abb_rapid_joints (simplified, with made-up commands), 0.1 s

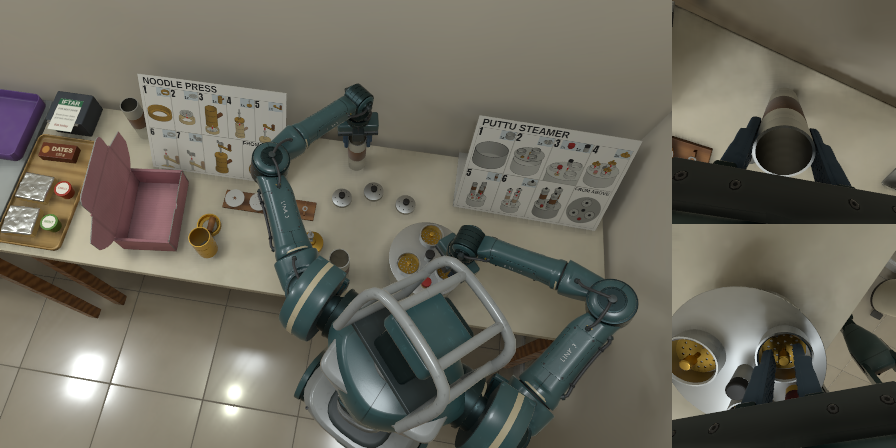R joints 108 13 -109 111 -78 70 -62, 346 9 132, 0 1 -100, -42 -91 -1, 21. L joints 99 56 -108 71 -81 81 -131, 534 420 123, 1 -2 -100, 58 -82 2, 53. Torso joints 396. Base. Camera -135 27 1395, 31 22 -93, 57 -82 0
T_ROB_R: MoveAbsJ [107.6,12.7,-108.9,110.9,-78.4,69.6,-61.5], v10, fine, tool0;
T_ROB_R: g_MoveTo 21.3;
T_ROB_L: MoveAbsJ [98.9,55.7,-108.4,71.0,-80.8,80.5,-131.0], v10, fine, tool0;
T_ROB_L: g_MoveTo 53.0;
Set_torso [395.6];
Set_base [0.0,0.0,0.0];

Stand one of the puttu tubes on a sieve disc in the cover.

T_ROB_R: MoveAbsJ [108.6,13.1,-107.8,111.1,-77.1,70.7,-61.9], v50, fine, tool0;
T_ROB_L: MoveAbsJ [100.1,55.9,-108.1,71.9,-80.8,81.9,-130.2], v50, fine, tool0;
T_ROB_L: g_MoveTo 43.5;
Set_base [0.0,0.1,0.0];
